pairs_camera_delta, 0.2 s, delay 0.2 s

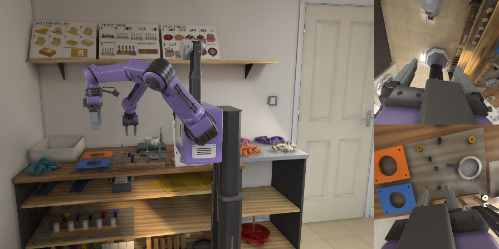R -356 57 1791, -6 86 50, 98 -4 18, 40. L -385 1 1195, 0 98 17, -17 -17 97, 94. Base. Camera 1417, 0 -98 -17

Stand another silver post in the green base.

R: position x=-32 y=+23 z=-91 rotation rx=-0.5 ry=-0.1 rz=-0.1 | L: position x=+0 y=+0 z=+0 | base forward=+0 left=+0 turn_left=+0.0
